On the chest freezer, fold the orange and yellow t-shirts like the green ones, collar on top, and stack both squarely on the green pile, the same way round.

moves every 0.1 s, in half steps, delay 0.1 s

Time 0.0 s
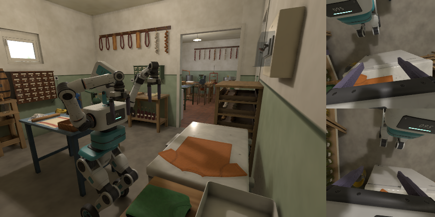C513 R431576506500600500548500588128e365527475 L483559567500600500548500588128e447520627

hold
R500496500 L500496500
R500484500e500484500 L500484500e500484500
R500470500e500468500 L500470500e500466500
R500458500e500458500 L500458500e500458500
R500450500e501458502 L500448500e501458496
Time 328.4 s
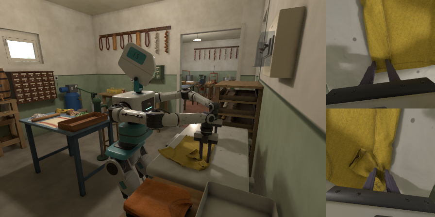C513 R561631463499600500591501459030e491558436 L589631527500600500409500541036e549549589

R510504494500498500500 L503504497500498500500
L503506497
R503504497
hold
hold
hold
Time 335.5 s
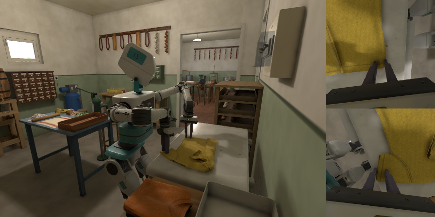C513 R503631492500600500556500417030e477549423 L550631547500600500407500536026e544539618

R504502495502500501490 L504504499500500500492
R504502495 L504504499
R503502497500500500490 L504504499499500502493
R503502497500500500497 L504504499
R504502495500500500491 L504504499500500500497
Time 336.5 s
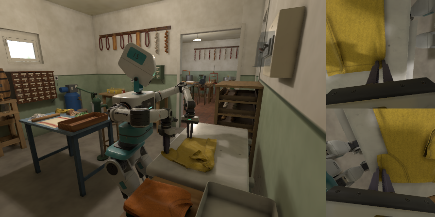C513 R505631490500600500557500418011e475550422 L552631546500600500407500536012e545539617

R501502498499500502494 L502504501500500500494
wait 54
R502500499
R502496499500498500500 L502502501501500502500
R505486497500494500500 L502498501
R507478498501490502500 L502496501501500504500
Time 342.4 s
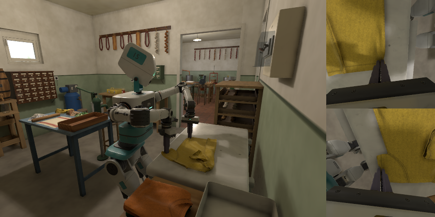C513 R505631490500600500557500418004e475550422 L552631546500600500407500536003e545539617

R511472497501486502500 L502490499503500505500
R516466494501484502500 L505488497502500507500
R524460490501482504500 L507486498502500507500
R528456489501478504500 L507484498504500507500
R532456488501476504500 L509484496504500507500
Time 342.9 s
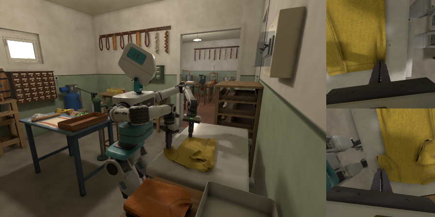C513 R509622488497600501568503426004e474547422 L553629546494600502407494536003e545539615

R537458487501478504500 L512486495504500509500
R541462486501478504500 L511488497504500509500
R544466483501476502500 L511488497502500509500
R547472482501476502500e515490514 L512488495502500509500
R547476482501478504500e518490517 L514490494504500507500
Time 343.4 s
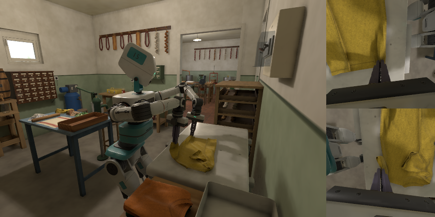C513 R520611484493600501582506443003e477544425 L556625545486599505408485536003e546540611

R549480480501478504500 L514494494504500507500
R553484479501476502500 L514494494504500507500
R553490479501476502500 L514496495504500509500
R553496481501478502500 L516498496504500509500
R553502481501478502500 L516500494502500507500
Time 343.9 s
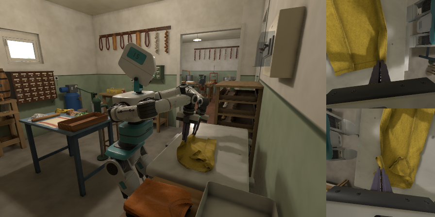C513 R535606478488599501593511465003e485544432 L561623543477597509410475535003e548542604

R553506479501476502500 L514500494502500507500
R551510481501476504500 L512502495504500509500
R549516480501478504500 L514504495504500509500
R547520482501478502500 L514508495504500507500
R544524483501476502500 L512508495504500507500
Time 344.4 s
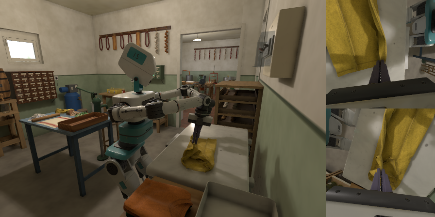C513 R550608473484599500598516486003e493548442 L565623542469594512412466534003e549546597

R542528485499476502500 L512508495502500507500
R539532486499476502500 L511510497502500509500
R535534487501476502500 L509510496504500509500
R530536490501478502500 L507512496504500507500
R524534490501480502500 L507510498502500507500
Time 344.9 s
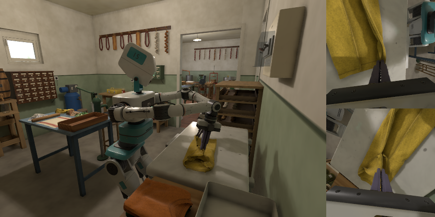C513 R559616469481598497598519507003e500552451 L567625541462591515415459533003e549550590

R519530493500482500500 L504508499502500507500
R514524495500486500500 L502508499
R509520496499490502500 L502508499501500502500
R505514497500492500500 L502504501501500502500
R504508499 L500502500
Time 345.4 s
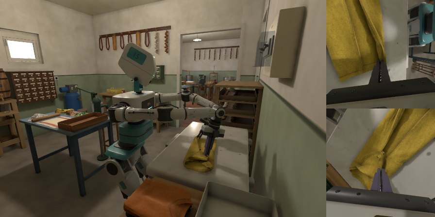C513 R564624467479598495595521521003e504557459 L568628540457589516417454532003e549554585

hold
hold
hold
hold
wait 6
R500500500501500498513 L502500499498500493513
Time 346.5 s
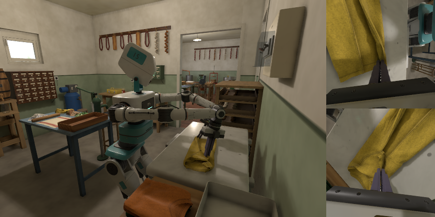C513 R564625467480598495595521523003e504558459 L568628540457588517417453532003e549554584

R502500501501500496519 L504500499494500484520
R504498501502500494500 L502498499493500481500
R503498503502498492522 L502498499493500481526
R504498501502500492500 L502500499493500481500e496470536
R504498501502500494506 L502500499493500481514
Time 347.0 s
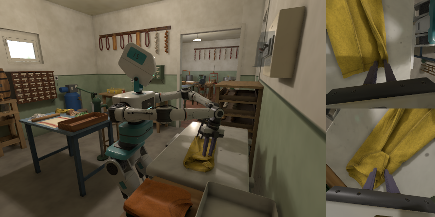C513 R565624467485599496596516524029e502557455 L569628540470595512412468534029e549549593

R504498501502500494500 L502500499493500481500
R502500501502500494500 L504500499492500483500
L502498499494500490500
R500500500502500499500
hold
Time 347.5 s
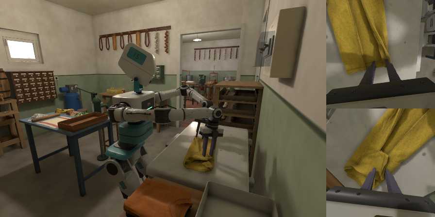C513 R566624467490599498597511524035e500556450 L570628539484599506408483536036e548544601

R500500500500500500500
hold
R500496500 L499498502
R500490500 L499492502501500498500
R496482501 L498484501
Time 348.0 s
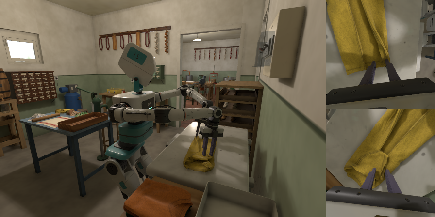C513 R566623467490599497597511524035e500556450 L570627540484598506408483536036e548544601

R491476502 L494480500499500496500
R483472502501506498500 L487478501497500495500
R474470503501514498500 L483478502497500495495
R465476505499522498500 L479480502498500493500
R459482505499526496500 L474484505498498493491
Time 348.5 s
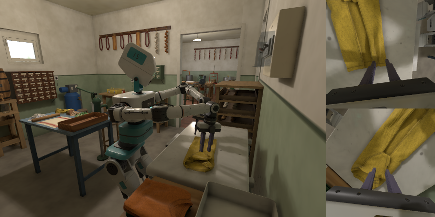C513 R560616468491600498599509514035e495551443 L566621540489599504407489536036e547539606

R457488507501528496500e465482455 L470490504497500495500
R456494509501530496497 L470494504497500495497
R457500507499530496500 L472500505497500495500
R459504505499528496500 L472504505499500496496
R464508504501528496500 L474506503500500494500
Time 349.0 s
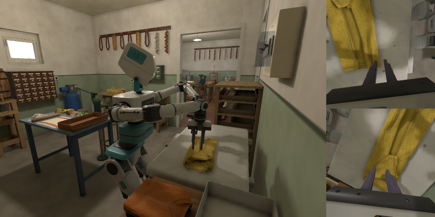C513 R549615470496600499599504489035e488548434 L559620541494600502407494536020e545536611

R470510504501528496500 L479508502497500495496
R481512503501524496500 L487512501497500495500
R489510503501520498497 L493512502499500496497
R494508500500514500500 L496508501499500498500
R498506501501508498500 L498504499
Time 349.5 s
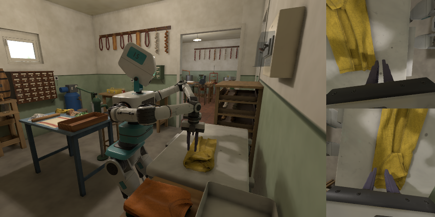C513 R543617471499600500594501466029e482549428 L554623542500600500407500536013e544535613

L500502500
L500502500
hold
hold
R500502500 L502502499500500500504
R500504500 L507504498500500500507
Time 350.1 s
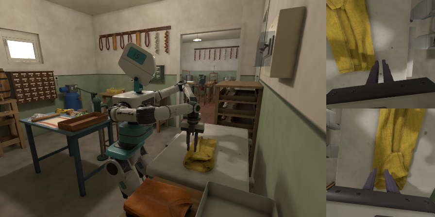C513 R543618471500600500594500465029e481549427 L554623542500600500407500536013e544535613

R500506500 L512508495
R500508500 L517512492500500500504
R501512498 L524512490
R500514500 L528512487500500500504
R500516500 L528512487e504502478
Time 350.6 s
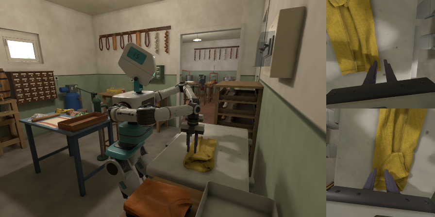C513 R543620471500600500594500465029e481550427 L559626540499600500407499536028e545537611

R500516500 L528508489501500498504e503502482
R500514500 L524504490e503506488
R500514500 L521506491498500499504e503504490
R500516500 L519506493e503504488
R500516500 L514506495500500500500e504508493
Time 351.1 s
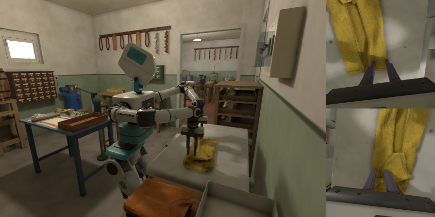C513 R543625471500600500594500465029e482553427 L566628537500600500407500536036e547539606

R500516500 L509506496
R500516500 L509506496
R500514500 L505508497
R500514500 L502508499
R500512500 L500508500
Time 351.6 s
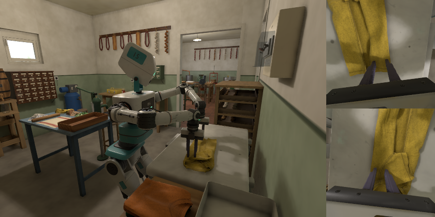C513 R543629471500600500594500465029e482554427 L568630536500600500407500536036e547541605

R500510500 L500508500
R500508500
R500506500 L500504500
hold
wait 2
R498504501499502502500 L499504502
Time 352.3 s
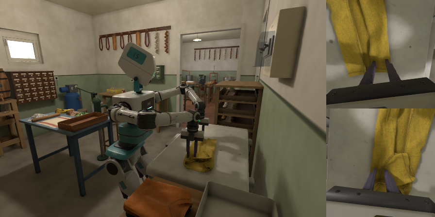C513 R543630471500600500594500465029e482555427 L568631536500600500407500536036e548541604

hold
R495504503 L499504502500502500500
R491502504500502500500 L497504503
R488502507 L495504505500502500500
R485504508500504500500 L495504505502504501500
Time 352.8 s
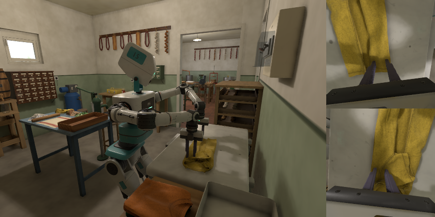C513 R541630472500600500593500463029e482555427 L568631536500600500407500537036e547541605

R483504510499506502500 L494504507502506501500
R481502509501506502500 L492504506500506500500
R478502513501504502500 L492504508500506500500
R478504513500506500500 L490504508501506502500
R478504513500506500500 L490504508501506502500
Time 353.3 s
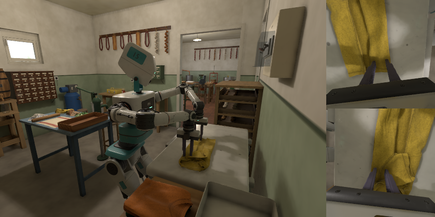C513 R537630474500600500591500459029e481554426 L566631538501600500409501541036e547541607

R478502513501506502500 L490504508500506500500
R477502514501506502500 L492504508500506500500
R477502514499506502500 L491504510499506502500
R477502514500506500500 L491504510502506501500
R477504514502506501500 L492504508502506501500
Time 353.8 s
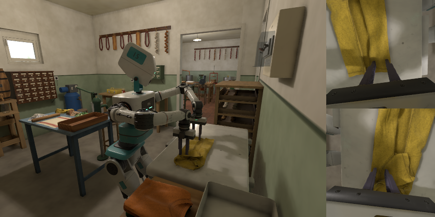C513 R530630478500600499588499453029e479554424 L564631540500600500412500547036e547541609

R478502513501506502500e498494499 L490504508500506500500
R479502515499506502500e501492502 L490504508500506500500
R479502515499506502500e500498500 L492504508501506502500
R477502514502506501500e498500499 L492504508501506502500
R477504514502506501500 L492504508500506500500
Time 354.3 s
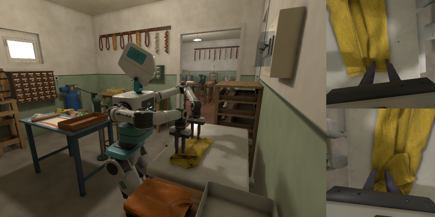C513 R525630482500600500586500448029e478553424 L562631541500600500414500552036e546540611

R479502515499508502500 L492504508500506500500
R479502515499508502500 L492504508500506500500
R479504515500506500500 L492504508500506500500
R480502513502506501500 L492504508501506502500
R482502514501506502500 L492504508501506502500
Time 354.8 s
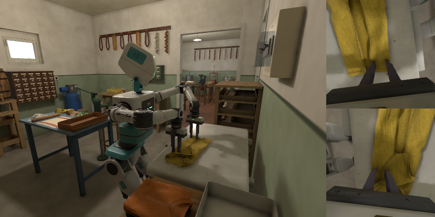C513 R520630486501600500583499444029e478552424 L560631543501600500417501556036e546540613

R484502512 L492504506500506500500
R487502511499504502500 L494504507
R489502509 L495504505502504501500
R492502508500502500500 L495504505
R493502504
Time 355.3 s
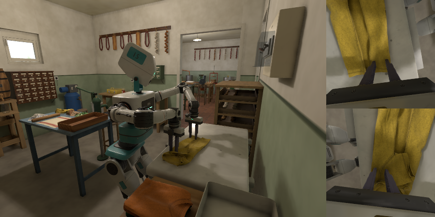C513 R517630488500600499580500441029e479552425 L558631544500600500420500560036e546540614

R495502503
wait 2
R499500502 L499502502
R499496502 L499500502
R500490500 L499496502
R502486501 L499490502
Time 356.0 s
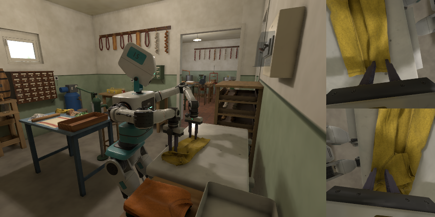C513 R516630489500600500580500440029e479552425 L558631544500600500420500560036e545540615

R502480501 L500484500
R504474499 L501480498
R507470498 L501476496
R511468499500502500500 L501472496
R515466498500512500500 L501470496498494501500e493484504
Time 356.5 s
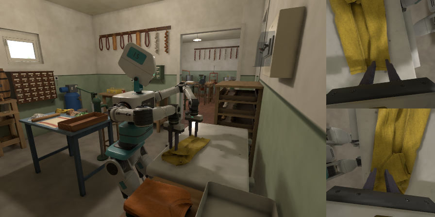C513 R517624489500600500580500440029e478549425 L558626544500600500420500560036e545538615

R519464499500522500500e504476509 L500470494493486502500e492484508
R525464499498530499500 L501470490491478502500
R532466496498534499500 L501470488491476502500
R536470497498536499500 L503470488491476502500
R538472496498536499500 L502472486491474502500
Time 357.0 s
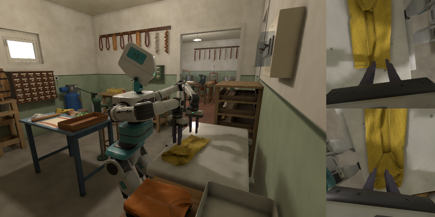C513 R523614488500600499565499424029e480544427 L558618542499600495412502547036e543535617

R542474497496536499500 L502476486491474502500
R544478498496536499500 L502478484491476502500
R546484498498536499500 L503480482491476502500
R549486497499536498500 L503482482491474502497
R551488497497536497500 L503484482491474502500
